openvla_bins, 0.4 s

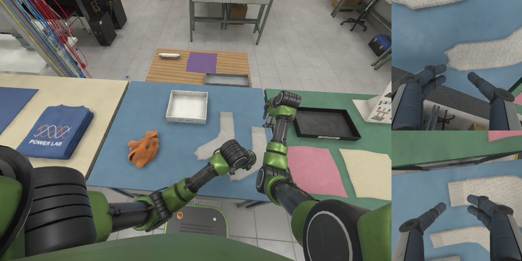R 396 -53 876, 0 58 81, -11 81 -58, 39, tips 0 -29 145, 12 28 147, -12 28 147. L 200 181 728, 1 53 85, 96 -24 14, 40, tips 0 29 146, 12 -28 147, -12 -28 147. Base. Camera 1616, 0 -52 -85

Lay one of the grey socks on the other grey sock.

128 130 131 128 128 128 80 128 128 128 128 128 128 128 128 128 128 130 131 128 128 128 81 128 128 128 128 128 128 128 128 128 128 128 128
